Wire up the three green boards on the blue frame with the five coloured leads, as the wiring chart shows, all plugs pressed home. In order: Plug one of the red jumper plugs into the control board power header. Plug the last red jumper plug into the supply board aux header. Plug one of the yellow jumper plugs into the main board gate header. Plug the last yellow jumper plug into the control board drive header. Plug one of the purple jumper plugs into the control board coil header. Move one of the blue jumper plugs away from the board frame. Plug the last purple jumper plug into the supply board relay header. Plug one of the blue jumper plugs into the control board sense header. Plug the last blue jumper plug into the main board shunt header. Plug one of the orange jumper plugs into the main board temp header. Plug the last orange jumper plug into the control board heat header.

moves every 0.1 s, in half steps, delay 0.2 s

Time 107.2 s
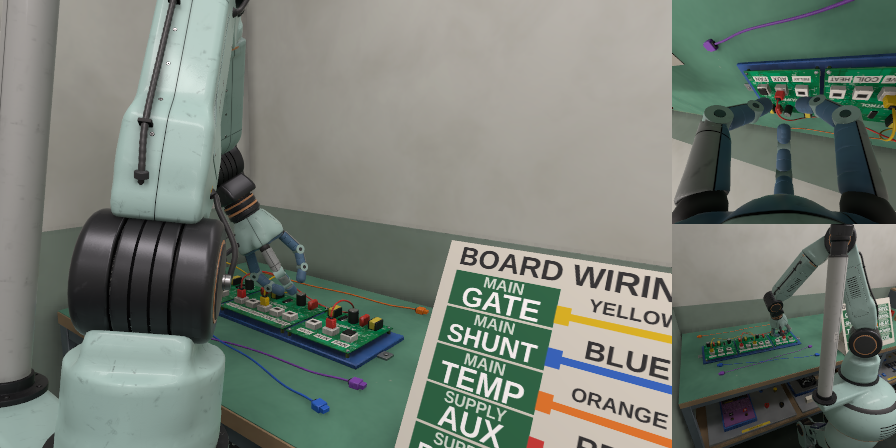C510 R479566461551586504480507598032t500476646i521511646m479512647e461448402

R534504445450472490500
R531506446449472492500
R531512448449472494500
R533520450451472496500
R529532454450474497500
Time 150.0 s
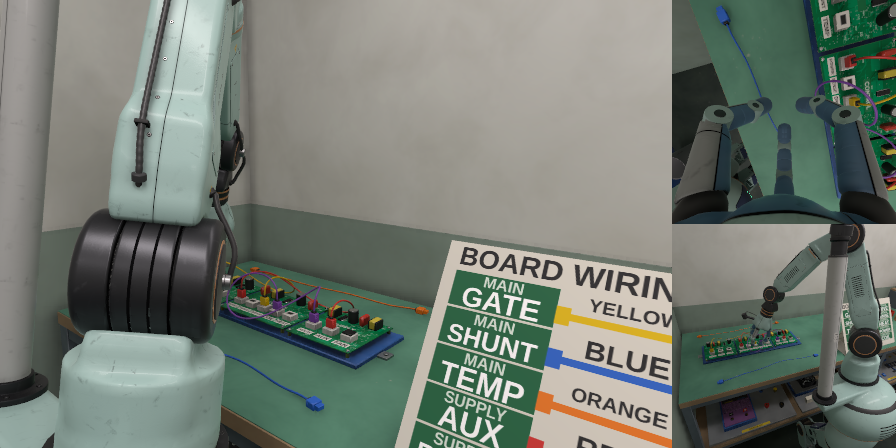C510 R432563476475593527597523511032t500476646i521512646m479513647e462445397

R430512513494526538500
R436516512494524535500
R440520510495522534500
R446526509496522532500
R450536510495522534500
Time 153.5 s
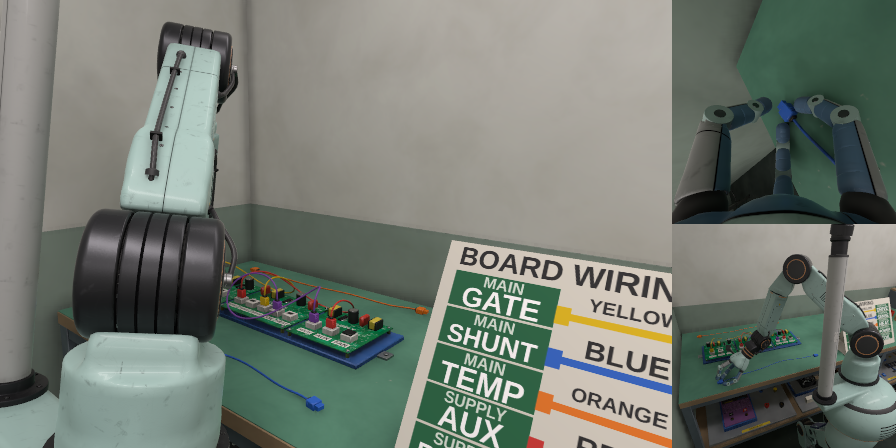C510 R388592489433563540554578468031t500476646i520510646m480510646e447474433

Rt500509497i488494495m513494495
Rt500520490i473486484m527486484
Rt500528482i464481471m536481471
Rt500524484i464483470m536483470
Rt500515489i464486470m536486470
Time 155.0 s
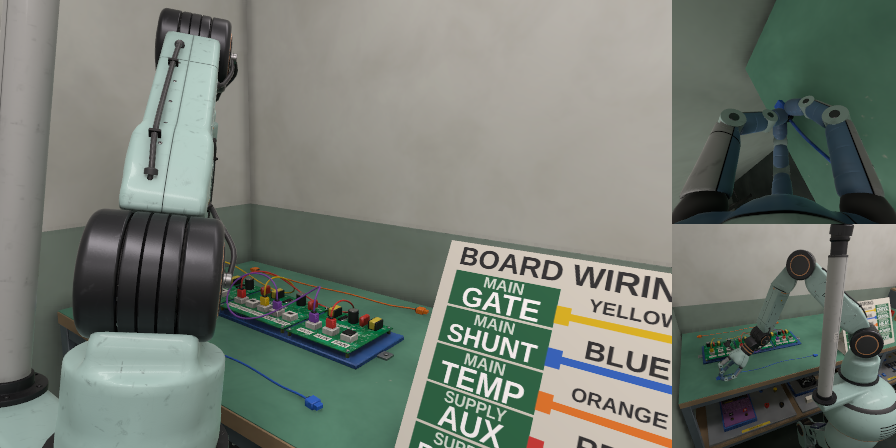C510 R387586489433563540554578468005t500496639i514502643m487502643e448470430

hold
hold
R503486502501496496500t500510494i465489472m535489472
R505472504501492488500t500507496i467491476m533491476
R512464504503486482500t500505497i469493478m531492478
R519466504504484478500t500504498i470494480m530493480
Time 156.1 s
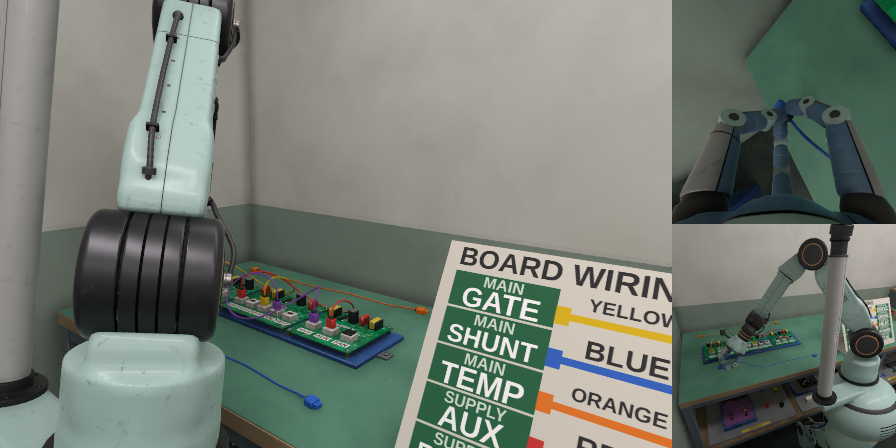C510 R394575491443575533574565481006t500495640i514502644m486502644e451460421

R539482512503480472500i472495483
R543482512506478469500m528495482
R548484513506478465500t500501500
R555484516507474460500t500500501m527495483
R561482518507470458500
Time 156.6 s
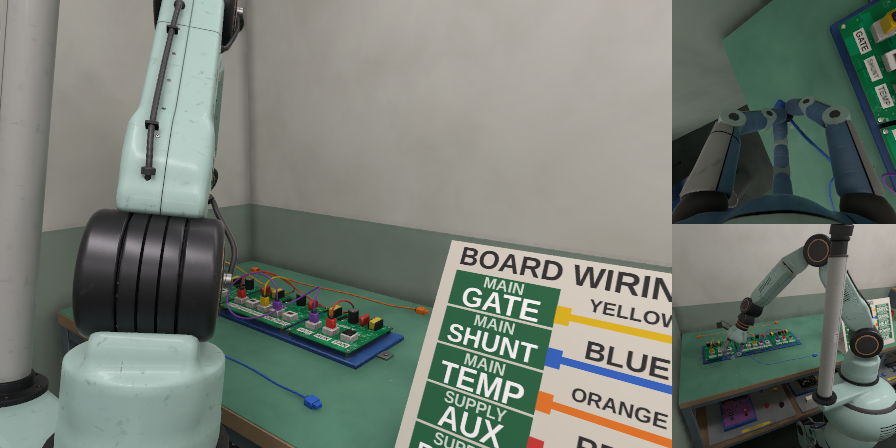C510 R404570494457586528589545498006t500495640i514502644m486503644e453457417

R566480519506468455500
R567480518508468453500i472495482m528495482
R568484516509468452500
R569486514509468452500t500499500
R572490511508468453500i472496482
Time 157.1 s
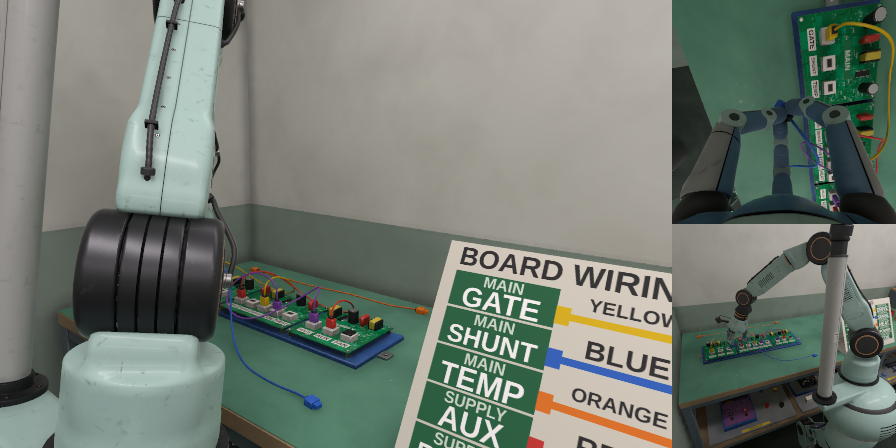C510 R424564500489596527596502529006t500495641i514502644m486503644e454455415

R573494510507468450500m528496483
R572498507507468450500t500499501i472496483
R569506504508468453500m527496483
R564524501508468453500
R554542501507470458500m528496483
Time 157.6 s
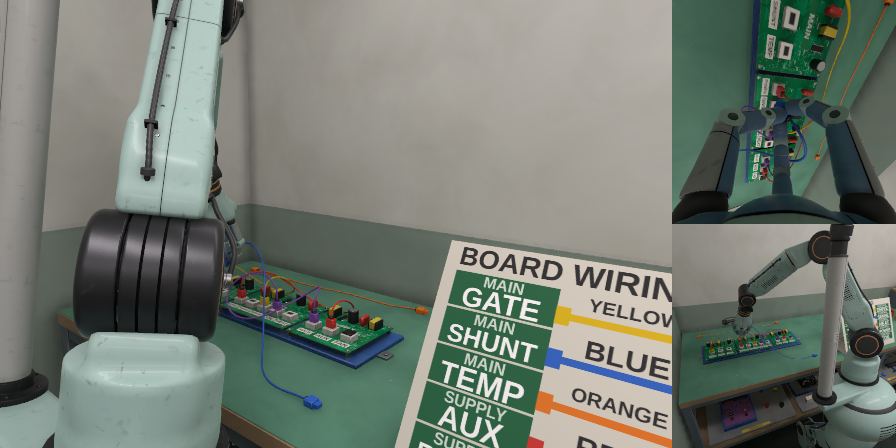C510 R442562503519592535578464551007t500494640i514502644m486503644e454455414

R534556501503480472500
R517562498501492488500
R503552492t500499501
R494536488t500508496i475491485m524491485
R490522487
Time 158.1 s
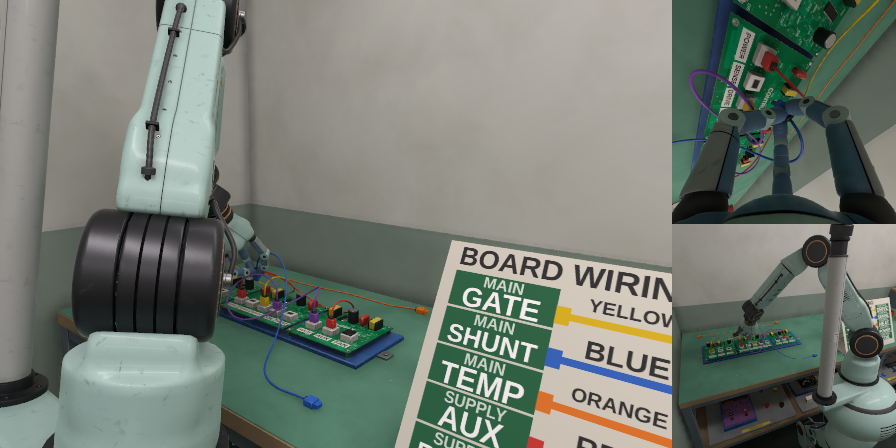C510 R455573504536582545553442563007t500494640i514502644m486503644e453459419

R493514490m525491485
R495510494t500507496
R498506496i474491484
Rt500508496m526491484
hold
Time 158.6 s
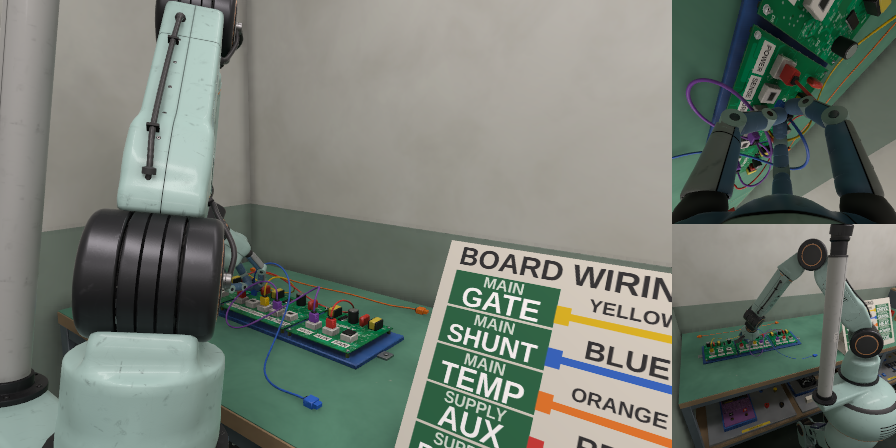C510 R453579501536582545552442563006t500495640i514502645m486502645e452461422

hold
hold
R498504499501500498500t500508495i473491483
R495506496502500494500
R497508498
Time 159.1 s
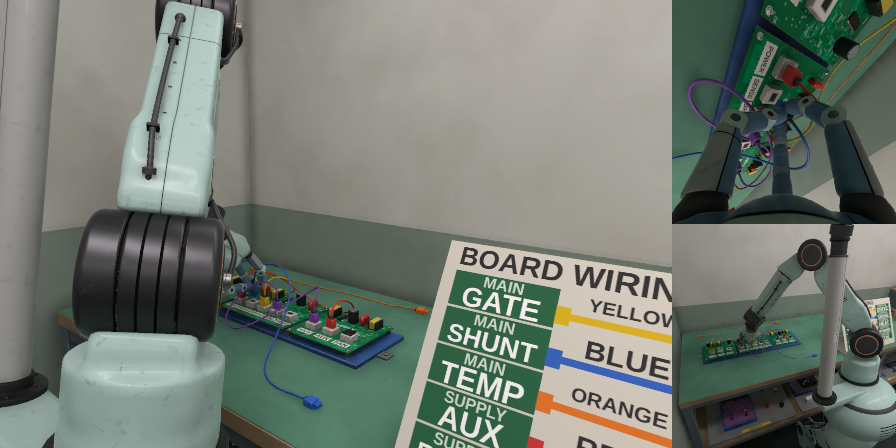C510 R453579501536582545552442563006t500495641i514502645m486502645e452461422

R498510499
R500508500
R500506500
R500506500
R500508500
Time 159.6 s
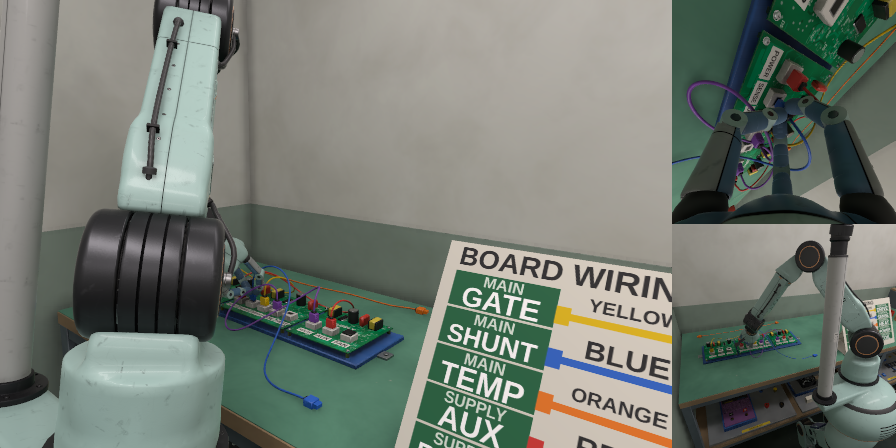C510 R453582501538580546551440562006t500495641i514502645m486502645e450463424

R502510501
R502510501
R502512501
R502516501
R503518502
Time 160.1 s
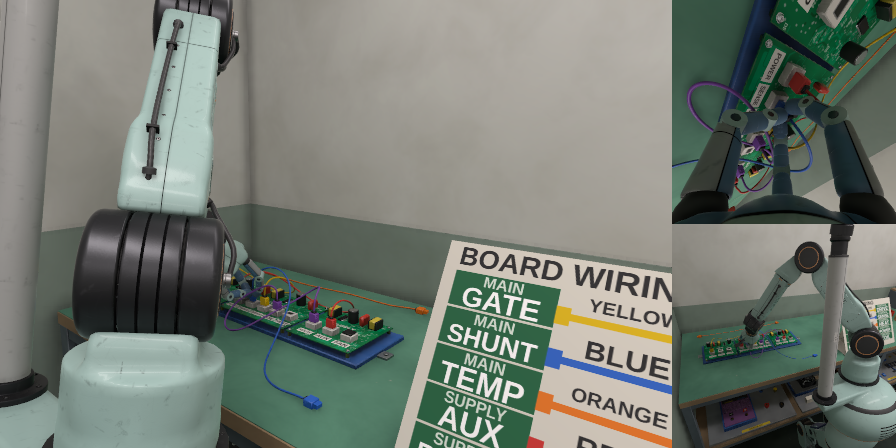C510 R452583501538580546551440562005t500496640i514502645m486502645e450463424

R503518502
hold
hold
R503514502
R503516502
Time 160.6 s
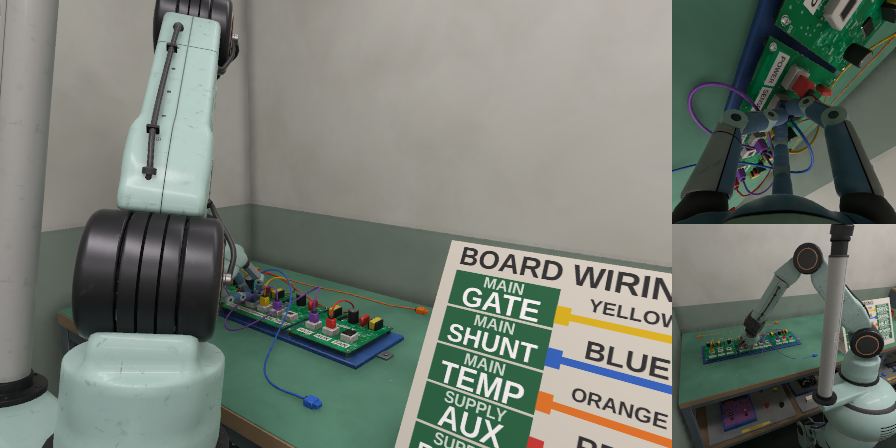C510 R453584501538580546551440562005t500496640i514503645m486503645e450464425

R503518502
R502520504
R504520505
R504520505
hold
hold
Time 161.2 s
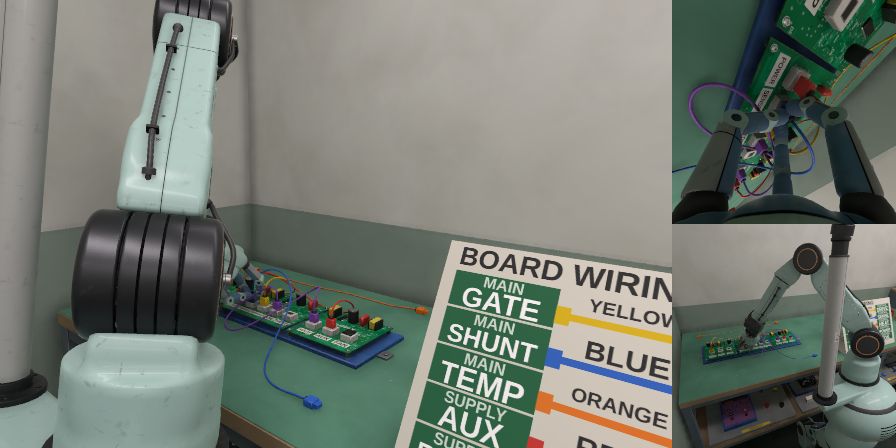C510 R452585500538580547551440562005t500497639i513504645m486504645e450465425

R503512502t500504498i476490485m524490485
R503504502t500496502i487496493m514496493
R503502502t500487506i499503500m501503500
R502500501t500484506i504506501m496506501
R502496501t500485506i504507502m496507502
R500492503t500493503i503507502m497507502
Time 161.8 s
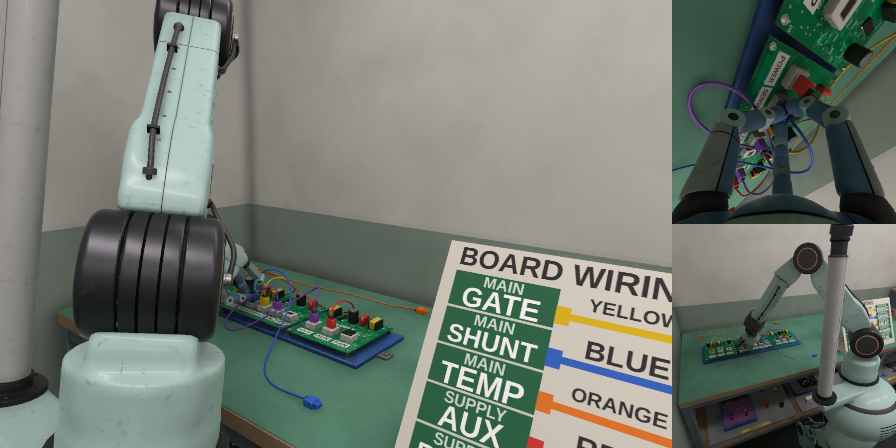C510 R452584500538580546551440562014t500486644i515504645m485504645e450464425

R500482503t500498501i502507502m498507502
R502474501i502507501m498506501
R502462501
R501452498i501502501m499500500
R497438490i500498500m501498500
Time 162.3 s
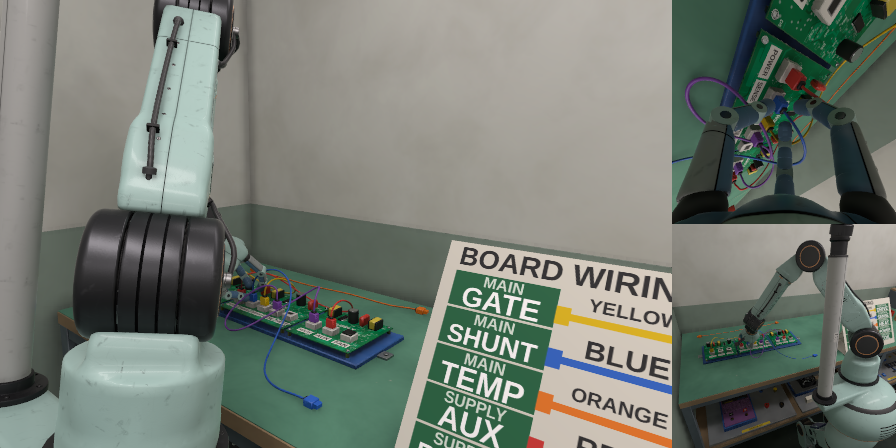C510 R453578501538580546551440562027t500480647i518513647m482513647e451461422

R496428482498498499500i499497499m501497499
R498434469485490494500i499497499
R502446454468482489500
R504462435456476485500
R504478421452474484500
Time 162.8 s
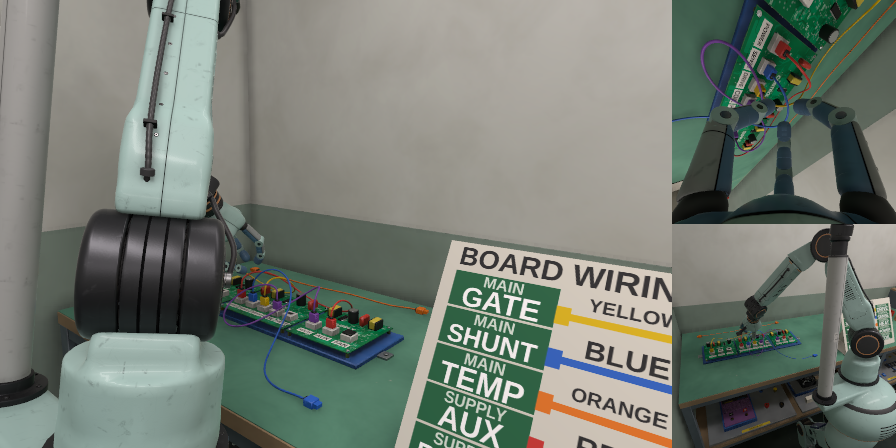C510 R452563495538582542545444569025t500480647i518511647m483510646e453453412

R508492413449472484500
R510500413448472489500
R516506415447472490500
R521508418447472490500
R527510420446472492500
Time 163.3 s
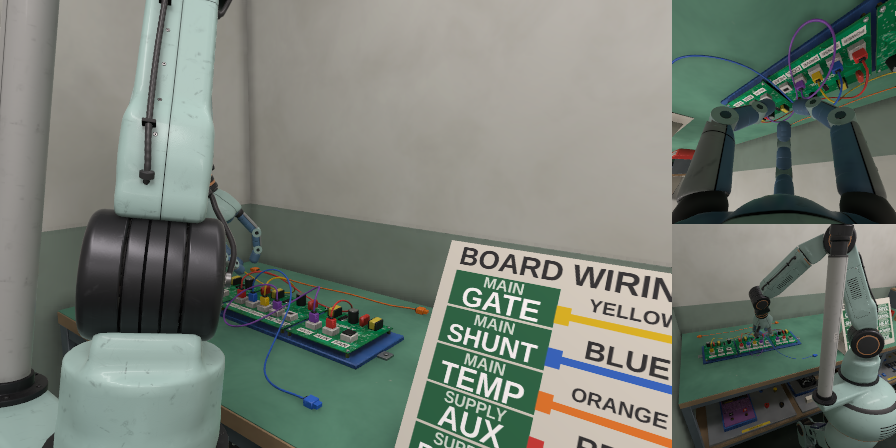C510 R455559473542590515518476595024t500480647i517510647m483510646e455448403

R532512421445472494500
R535512424445474496500
R538512429446474499500
R544514431444474501500
R548516433446474502500
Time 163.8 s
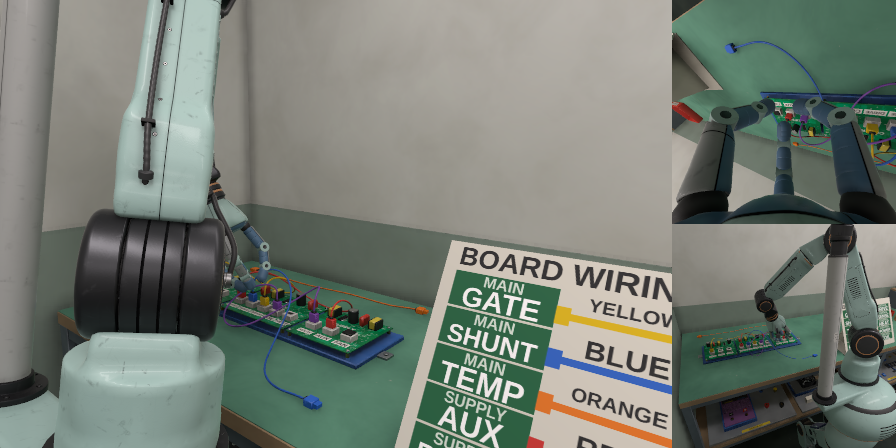C510 R463561451547587483491524597024t500480647i517510647m483510646e457448403

R549522434446476505500
R548528436446476505500
R543538442447476508500
R537550450448476509500
R526554465460482507500
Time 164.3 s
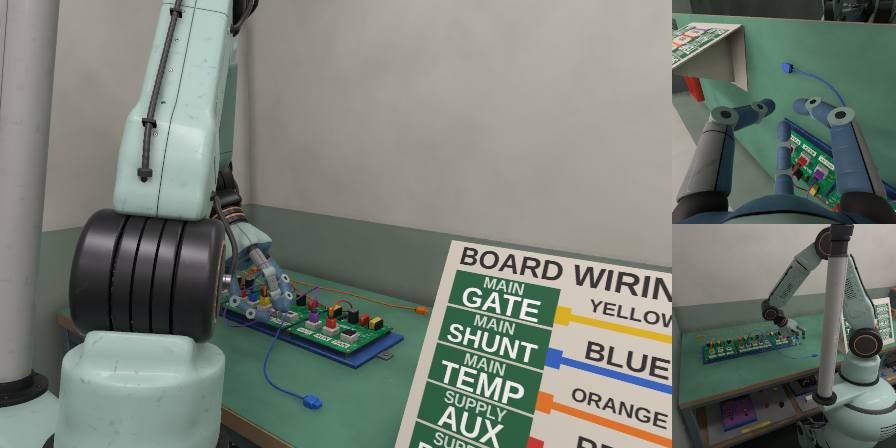C510 R476567432552573455468565569024t500480647i517510647m483510646e459451409

R516552479474488505500
R507542490488494503500
R502532497
R500522500
R500514500
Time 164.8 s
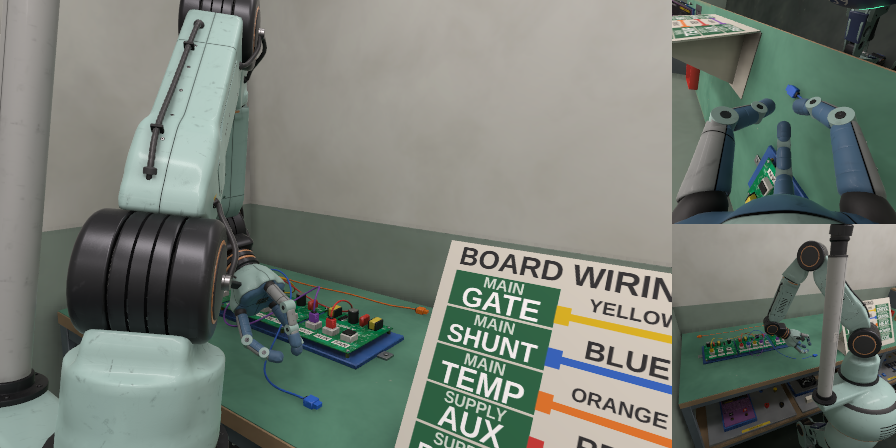C510 R481581425554561443457579544024t500480647i517510647m483510646e459464425

R500508500
hold
hold
R502500501
hold
hold
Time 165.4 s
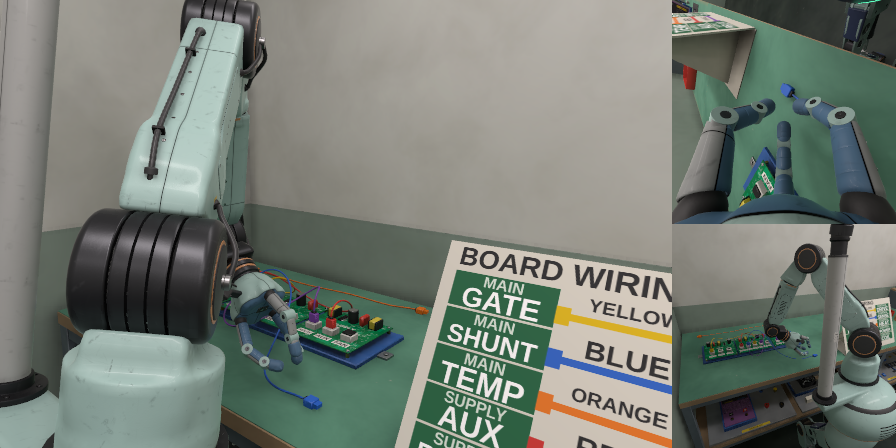C510 R481583425554561443457579544024t500480647i517510647m483510646e459465427

R504504491502498501500t500496499i504502500m496502500
R512512481502492501500
R525524466502486501500t500497500
R532532457502484501500
R526530465502486501500
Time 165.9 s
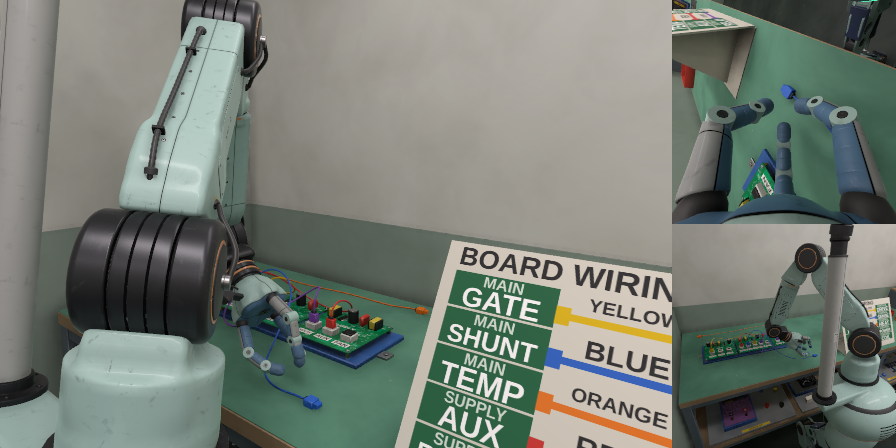C510 R483584423556562445456578544030t500477646i520511646m480511646e459465426

R517524478502490501500
R511518488
R506514495
R502510497
R501506498
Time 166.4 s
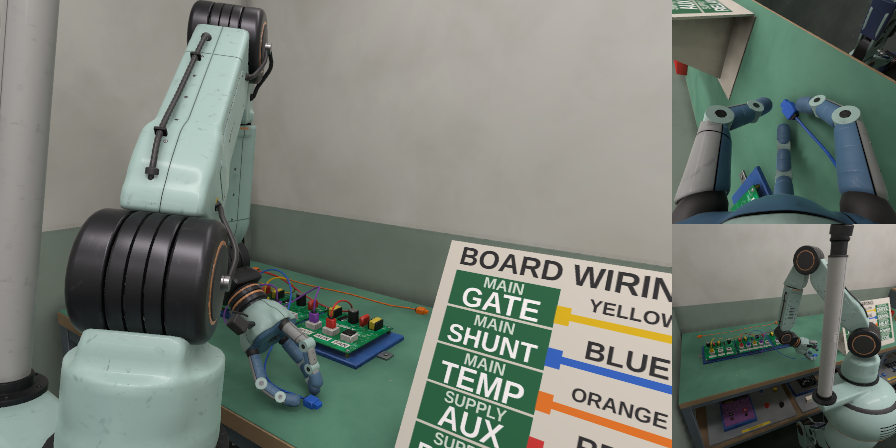C510 R489591415560563451451578540033t500476647i521512647m479512646e461467428

hold
Rm500502501
Ri500502501
hold
Rt500506500i495499501m505499501
R501504498i496499500m504499500
Rt500510496i488494495m512494495
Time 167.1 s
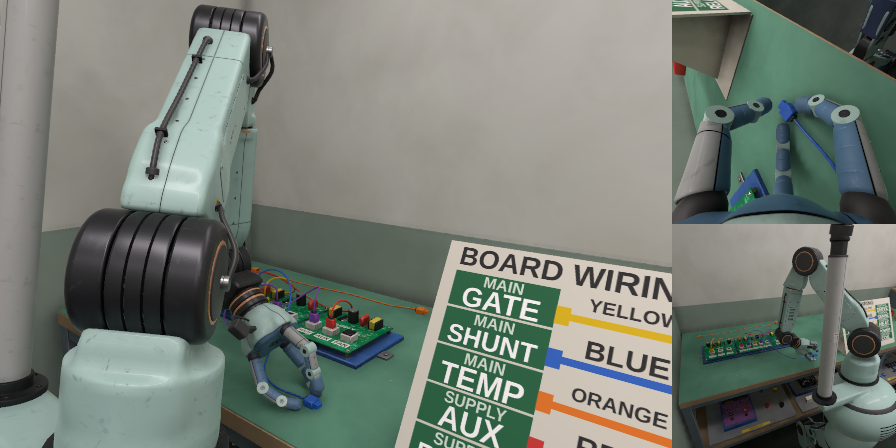C510 R489592415560563451451577540030t500477647i521510647m479510647e461468429

R501504498t500521489i474486484m526486484
Rt500529481i464481471m536481471
Rt500524484i465483470m536483470
R500498500t500516489i465486470
R500492500t500514491i464486470
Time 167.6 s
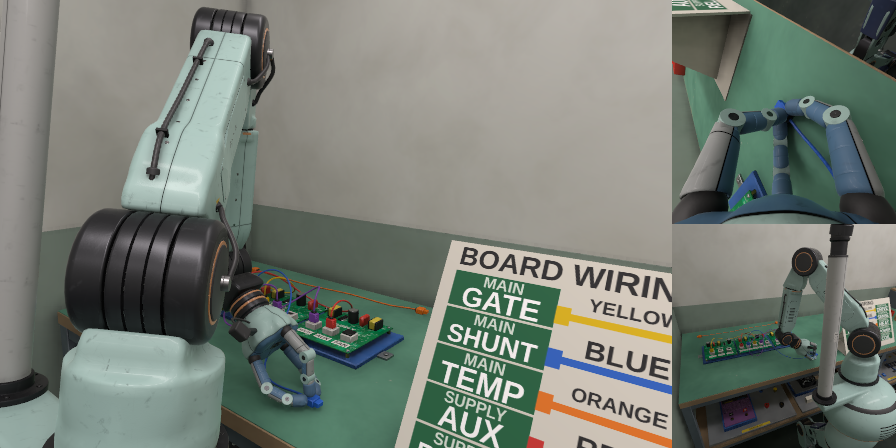C510 R489593415560563451451578540005t500496639i514502643m486502643e461469430

R500486500m536486470
R500480500
R500474500t500513491
R500470500
R499470502
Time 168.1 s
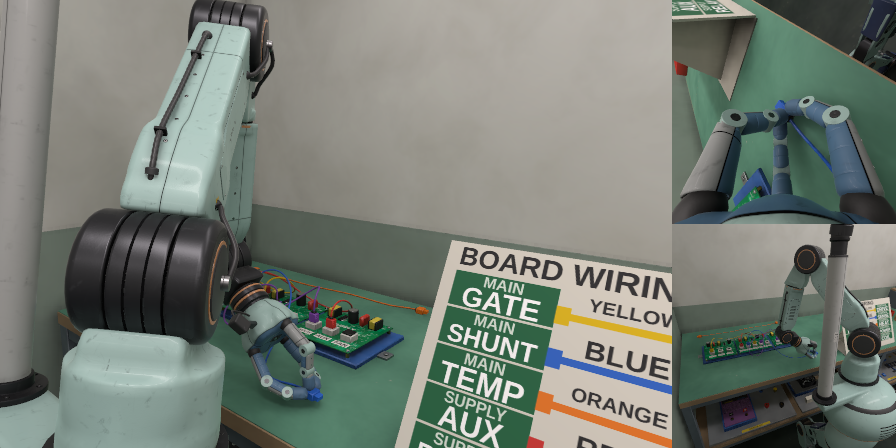C510 R489590415560563451451577540005t500497639i514502643m486502643e462466428

R500480500
Ri463487469m537487469
hold
hold
R498480503507502498500t500509494i467490475m533490475
R497460508514504495500t500507496i469491478m531491478
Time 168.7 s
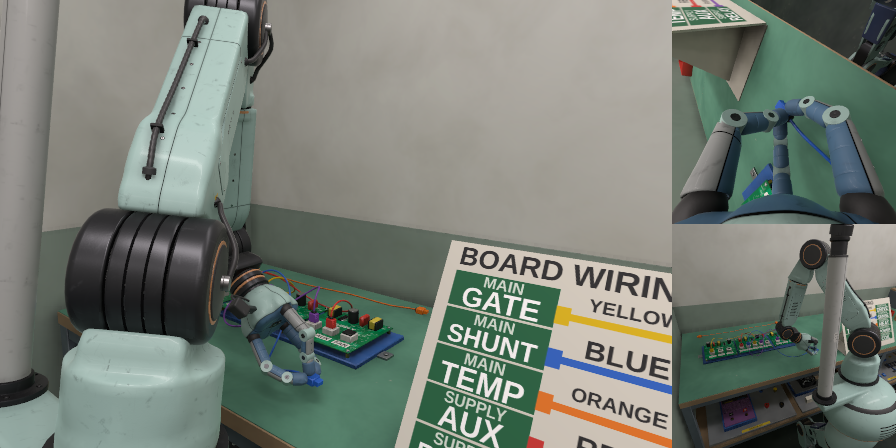C510 R489584415560563451451577540005t500497639i514502643m486502643e462462423

R490444520522508494500t500505497i470493480m530493480
R480434540532512491500t500504498i471493481m529493481
R468434563540516490500t500503498i472494482m528494482
R459440582544518491500t500503499i473494483
R455448594546520492500t500502499i473495483m527495483
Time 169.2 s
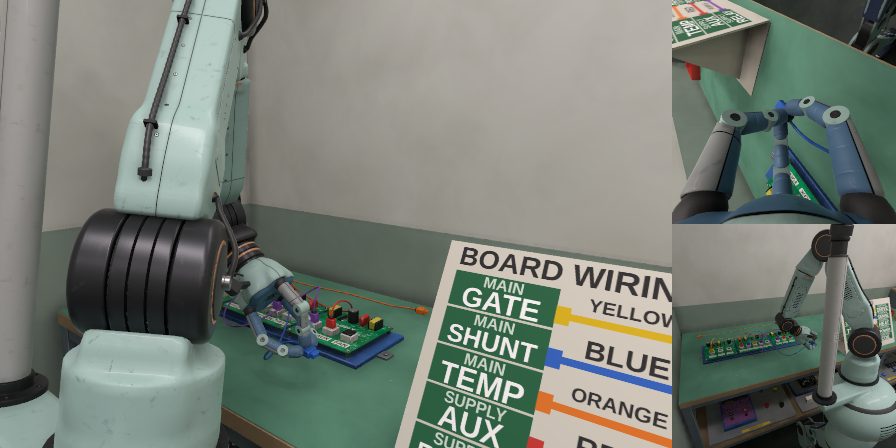C510 R487573420561568459457572555005t500496639i514503644m486503644e461452410

R452458594545522494500
R447464598545522496500t500502499
R444470595547522498500t500501500i473495484
R436476595547522500500
R432484591546522502500
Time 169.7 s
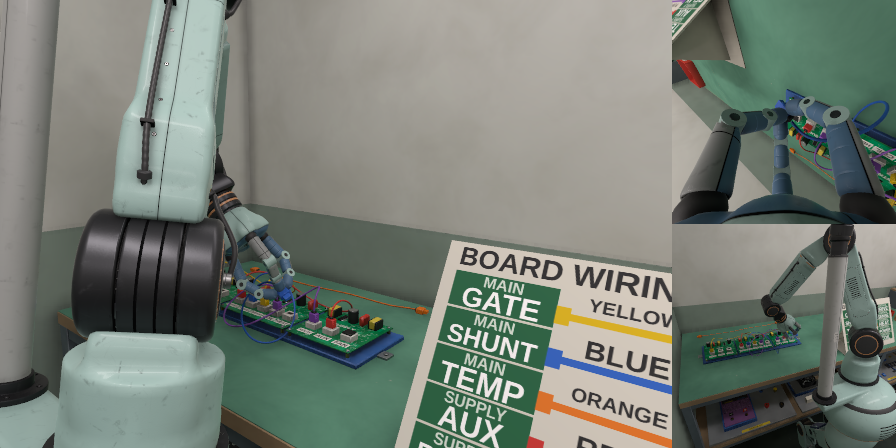C510 R474560445559578478475543587006t500496640i514503644m486503644e458448403

R429490592545522504500i472495483
R426494589545522506500t500501500
R424494588546524509500
R424496588544524511500
R427500590543524512500
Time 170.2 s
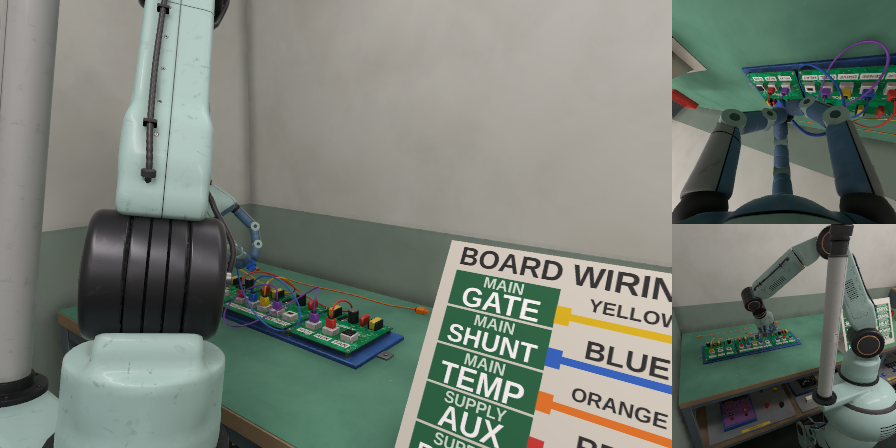C510 R455555470555583500496503600006t500495640i514503644m486503644e451451408

R430504593542524514500t500500501m527496483
R435508596542524517500
R441512598541522518500
R452520604540522520500i472495482
R460530603540522523500m528496483
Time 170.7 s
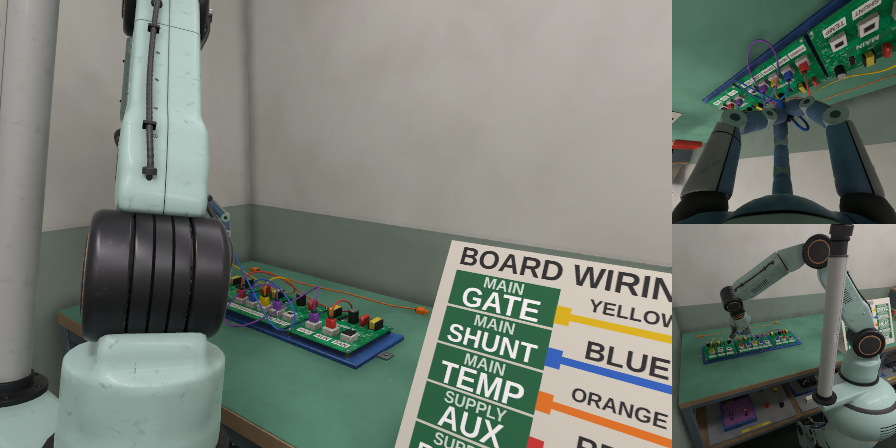C510 R435555496547585521522465591006t500495641i514503644m486503644e443458417

R468552596539522524500t500499500
R474570581538522523500t500508495i476490485m525491485
R483574552524512515500i476490485
R492568524
R498552506
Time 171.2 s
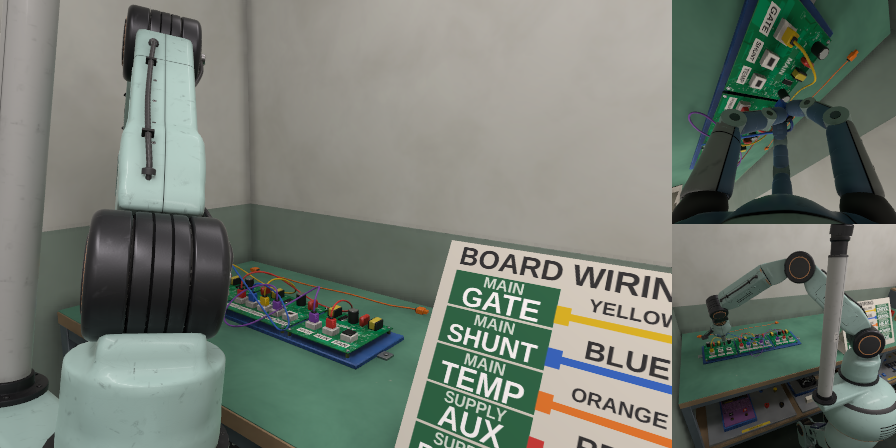C510 R425566522537583541550444567006t500495641i513504644m485502644e437471429

R500536500i476490485
R500524500
R502514501
R500508500502500501500t500508495
hold
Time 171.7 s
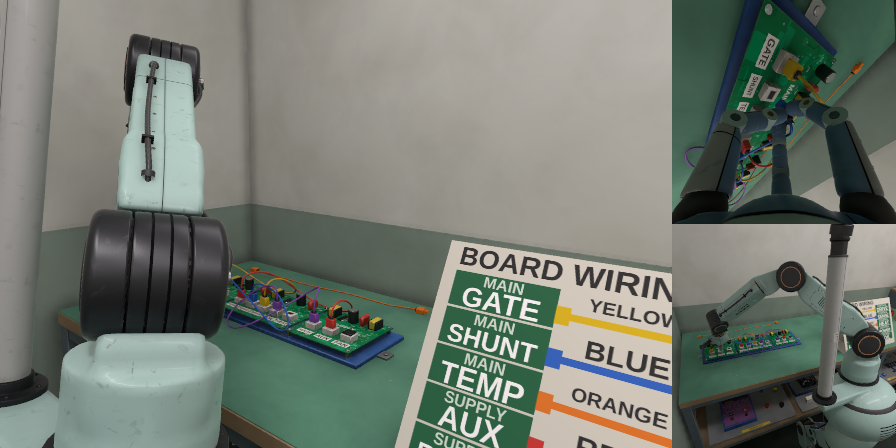C510 R423578525536582544551443564006t500496640i513504645m485501645e435478434

R500502500
hold
hold
hold
R498498499496494495500
R497498498493488490500
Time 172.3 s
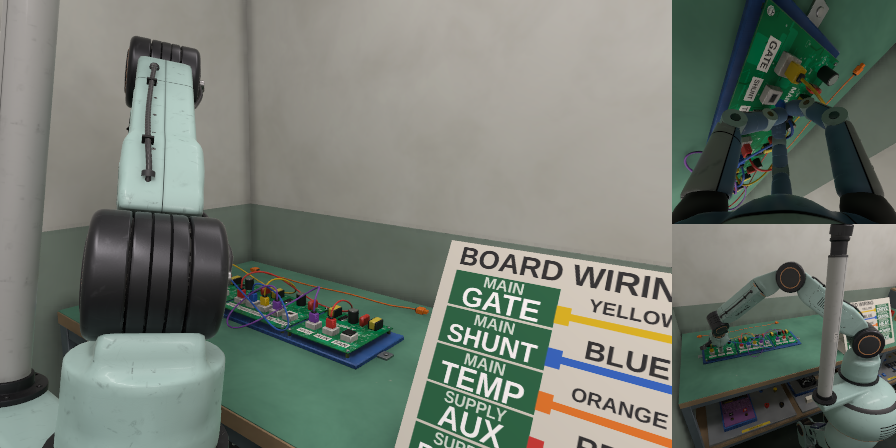C510 R423579525535582545552443564006t500496640i513504645m485501645e435479434

R497498498492488487500
R497498498494488488500
R497500498495492494500
hold
hold
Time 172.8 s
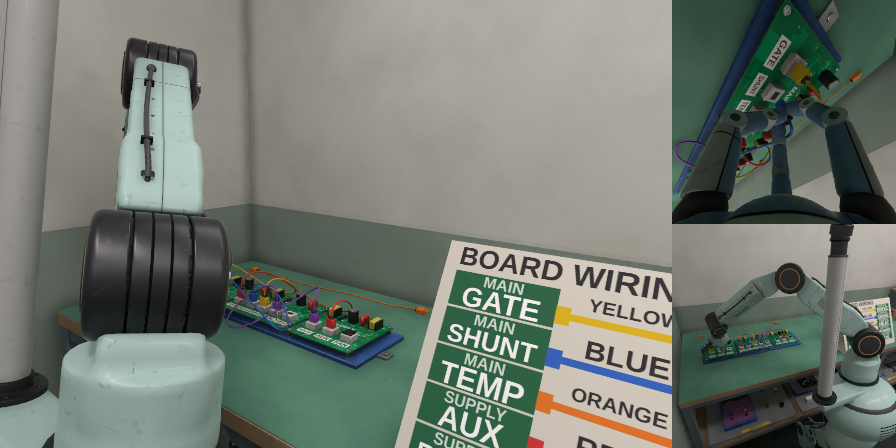C510 R423579524538581544540443571006t500496640i513504645m485501645e433479434

hold
R500506500501500498500
R498510499
R498512499
R500510500
R500508500
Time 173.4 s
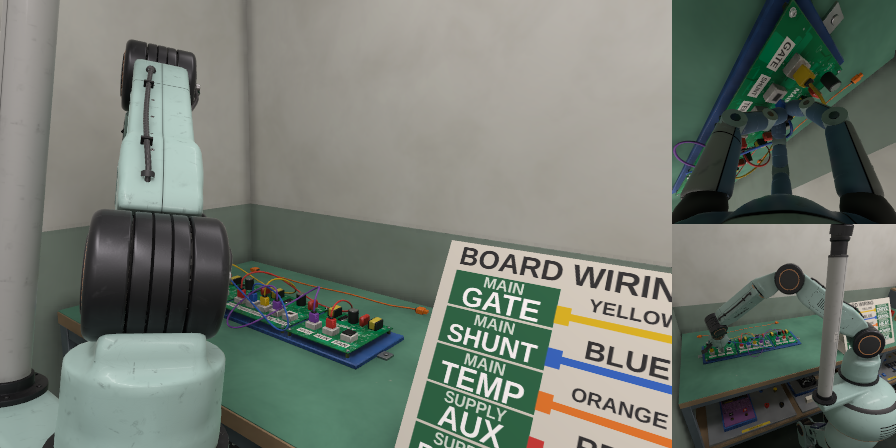C510 R423580524539581544539442572006t500496640i513504645m485501645e433480435

R500506500
R500506500
R500508500
R500510500t500508496
R502510501
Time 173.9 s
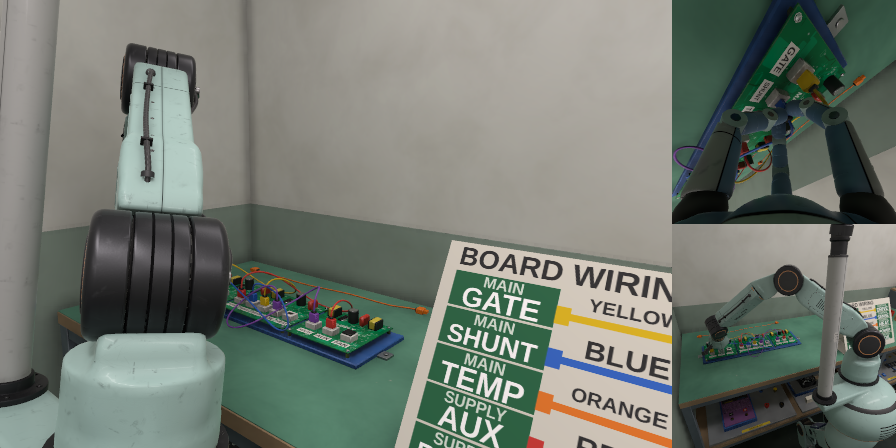C510 R423582524539581544539442572006t500496640i513504645m485501645e433481435

R502514501
R502516501m527492484
R502518501
R503520502i475488484
hold
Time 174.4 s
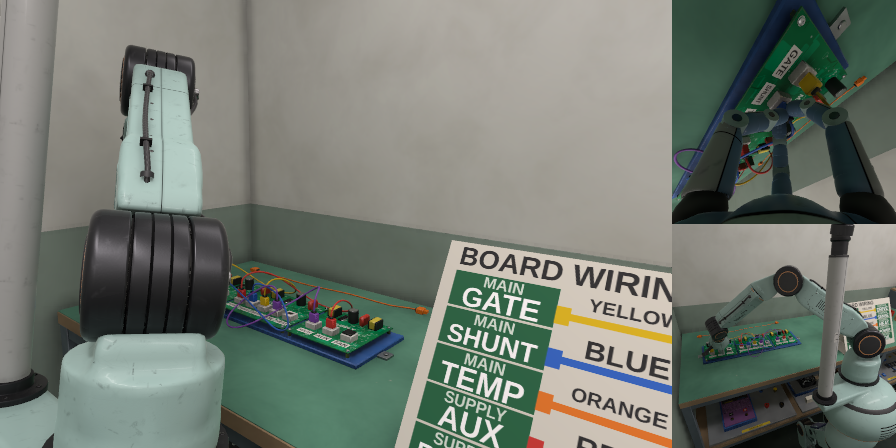C510 R422583524539581544539442571005t500497640i513505645m485501645e432482436

R502516504
Rt500507496
hold
Rm526489484
R502508501t500502499i482492489m520493489
R502504501t500491504i494499497m507500497
R500502500t500484506i503504501m499507501
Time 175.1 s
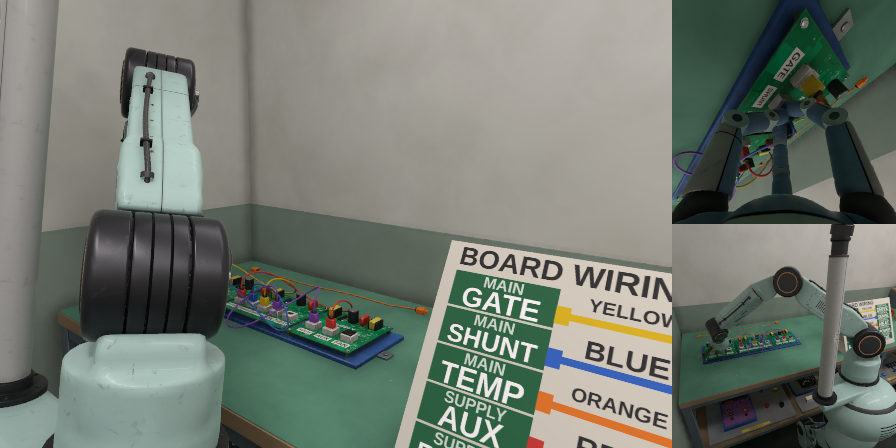C510 R423584524539581544539442571005t500497640i513505645m485502645e432482436

R500500500t500483506i504505502m498509502
R498496499t500490503i504505502m497507501
R497490498t500497501i503504501m499507501
R493484492i501501500m500506500
R488476486
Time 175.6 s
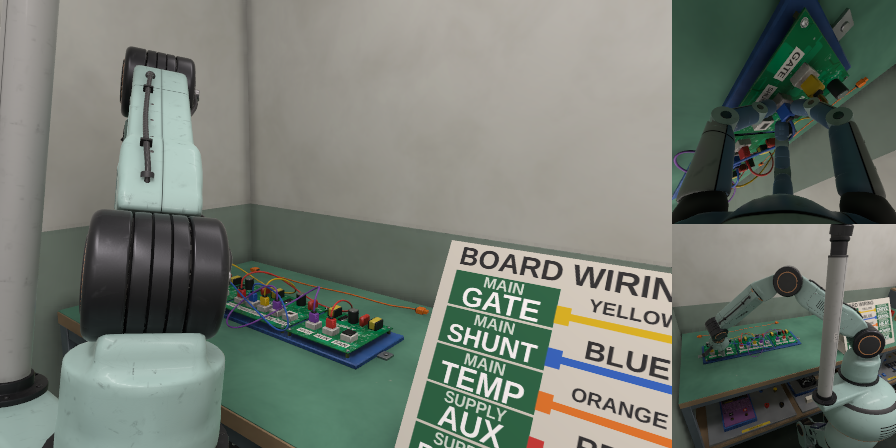C510 R422584524539581544539442572023t500480647i516509646m482507647e432482436

R482462481m500504500
R476452475m500499500
R474446471m500497500
R476444472
R488436483499502502500
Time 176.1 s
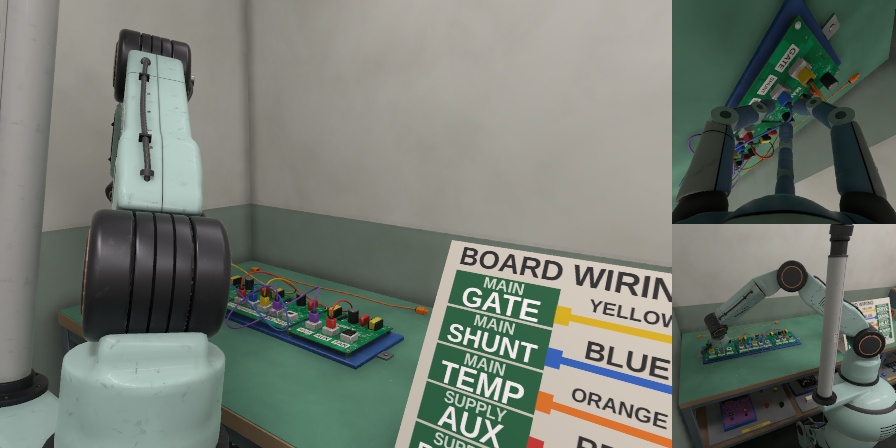C510 R419575520539581544539442572026t500480647i518510647m482513647e432476431

R504432495500506507500
R527440510498520523500
R546456522497532538500
R556472532496538545500
R559484534495538546500
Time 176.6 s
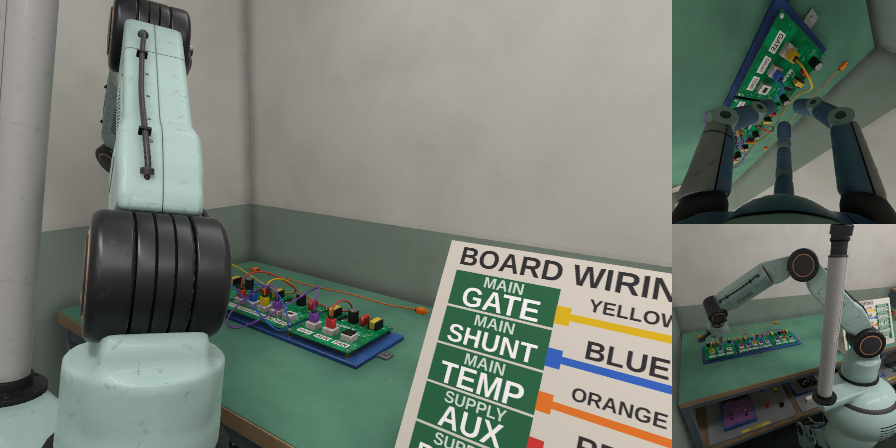C510 R418559516535584541548446569024t500480647i518510647m482510647e435467425

R559492534495538546500
R562496534498538546500
R562500534498538546500
R562504534497540548500
R560508533498538546500
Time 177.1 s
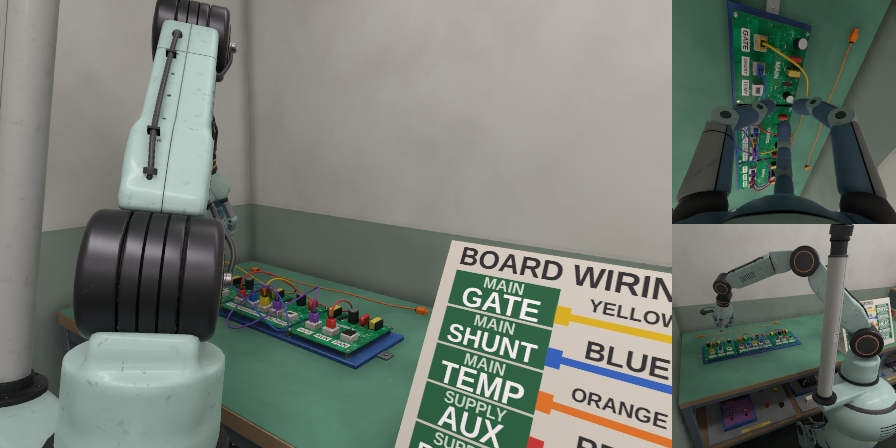C510 R433555525508595530586478546024t500480647i518510647m482510647e450467427

R563510532498538546500
R560512533498538546500
R560518533497538548500
R559520532497538548500
R557522530498538546500
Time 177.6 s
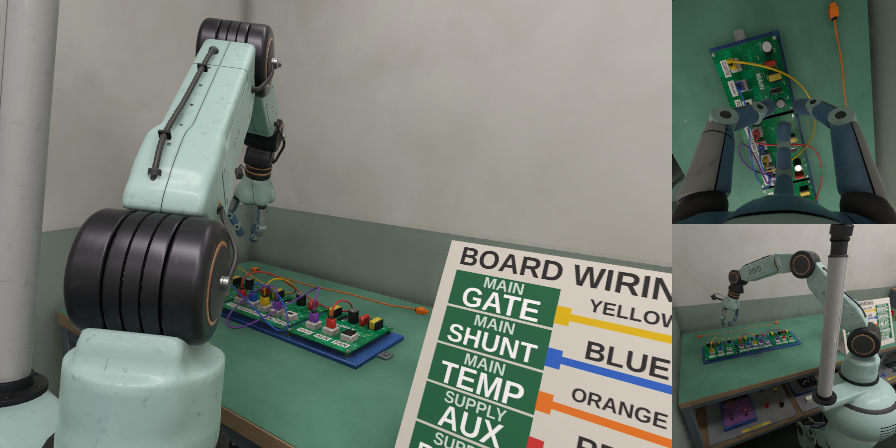C510 R449556534478593530597520511024t500480647i518510647m482510647e464473433

R556524529498540546500
R558526529498540546500
R557526530498538546500
R554528528498536546500
R545524524498532539500
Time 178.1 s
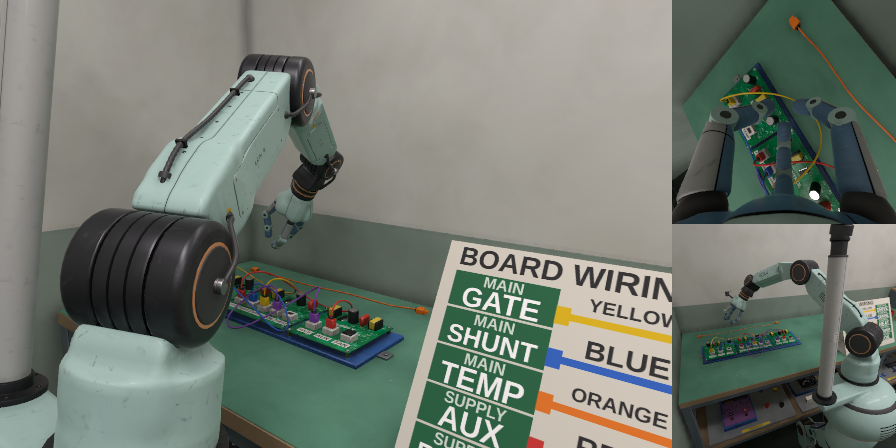C510 R465563544450576542574562474024t500480647i518510647m482510647e481486439

R536518519498526529500
R526514515501514516500
R522512511502506507500
R512506507500502503500
hold
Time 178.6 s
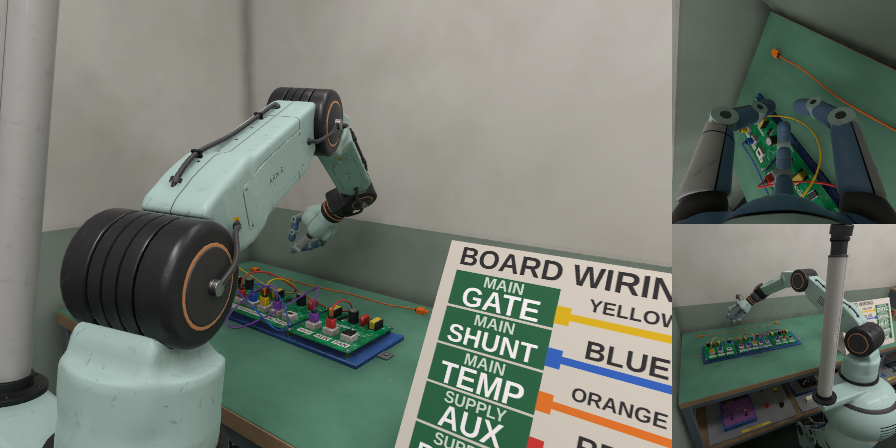C510 R475567549442563552547578459024t500480647i518510647m482510647e487494440

R500500500
hold
hold
B500504500
B500509500
B500516500
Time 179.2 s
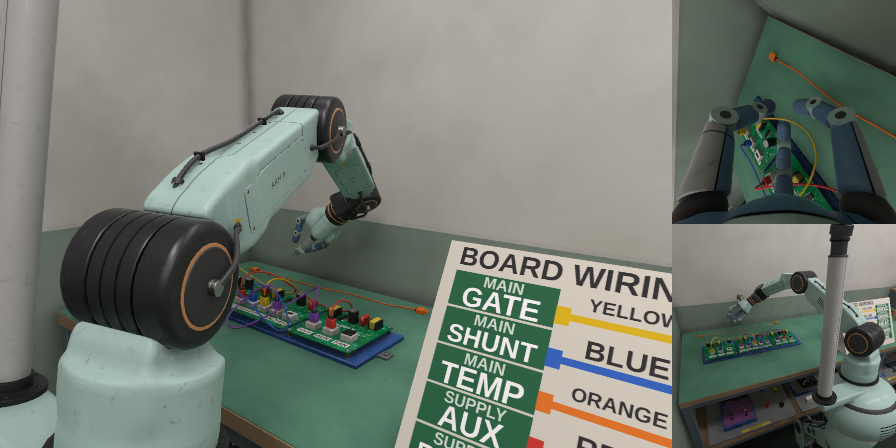C510 R477568550442562553546579459024t500480647i518510647m482510647e488496441

B500522500
B500527500
B500531500
B500533500
B500534500
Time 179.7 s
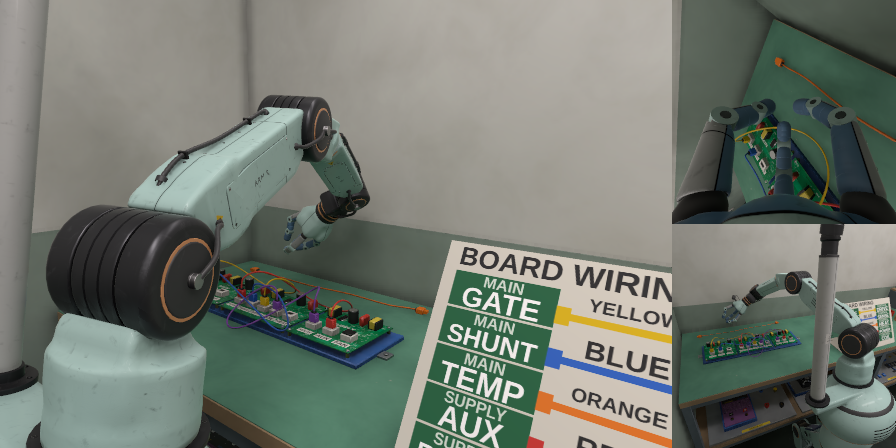C510 R469568556442562553546579459024t500480647i518510647m482510647e481496447

B500534500
B500533500
B500530500
B500525500
B500520500
